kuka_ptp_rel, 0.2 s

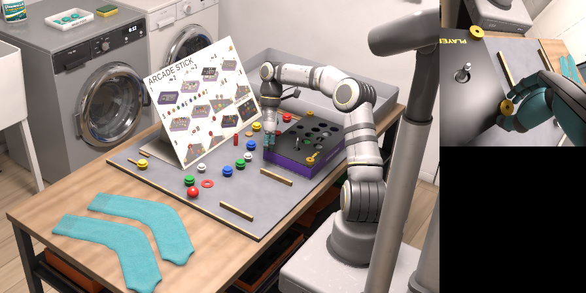R joints 56 42 44 74 -10 91 -131, 445 -179 79, 9 -19 -98, -43 88 -21, 32, tips 12 17 104, 17 62 106, 3 62 105. Torso joints 500. Base. Camera -305 1063 1023, 50 -66 -55, -79 -61 1

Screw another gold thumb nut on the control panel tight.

PTP_REL {A1 -1.83, A2 0.92, A3 2.00, A4 -0.34, A5 -8.23, A6 4.32, A7 -18.13}
GRIP(29.2)
SET_thumb({thumb_x -0.2, thumb_y 2.3, thumb_z 0.0})
SET_index({index_x 0.0, index_y -3.2, index_z 0.0})
SET_middle({middle_x 0.0, middle_y -3.1, middle_z -0.1})
